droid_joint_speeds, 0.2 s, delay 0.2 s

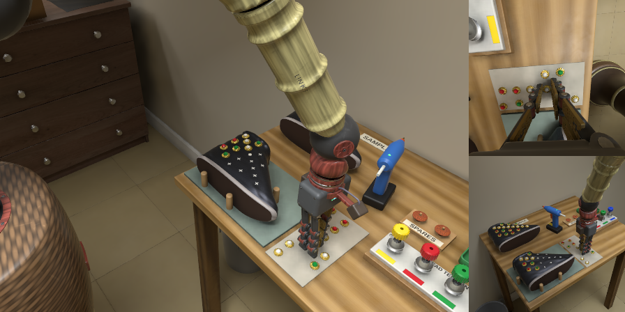R joints 17 47 14 89 0 30 -115, 635 -184 24, 0 0 -100, -99 -14 0, 19. Torso joints 265. Camera 226 -577 694, 38 68 -63, 88 -48 0

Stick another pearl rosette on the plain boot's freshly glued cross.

[-0.06, -0.25, -0.03, 0.14, 0.00, 0.14, 0.06, 0.89, 0.000]
